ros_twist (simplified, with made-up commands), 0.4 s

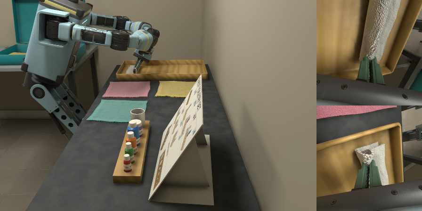R 452 -5 64, -49 5 -87, -87 9 49, 4. L 473 186 63, -48 4 -88, -87 10 48, 4. Base. Camera 527 -1906 624, 3 92 -40, 100 -4 -2

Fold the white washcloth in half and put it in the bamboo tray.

right_twist: {linear: {x: 0.049, y: -0.005, z: -0.049}, angular: {x: 0.02, y: 0.19, z: 0.00}}
right_gripper: {position: 0.003}
left_twist: {linear: {x: 0.050, y: -0.006, z: -0.052}, angular: {x: 0.03, y: 0.19, z: -0.01}}
left_gripper: {position: 0.002}
cmd_vel: {linear: {x: 0.000, y: 0.000}, angular: {z: 0.000}}
